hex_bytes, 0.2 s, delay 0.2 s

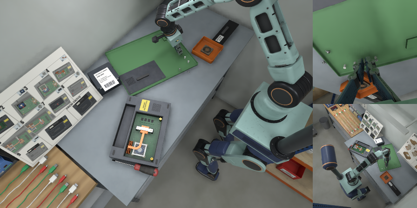R 123 840 743, 32 93 18, -48 0 88, 7. Base. Camera 884, 0 89 45, 100 0 0

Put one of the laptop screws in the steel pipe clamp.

7FA7FE809800800800FFF800800800
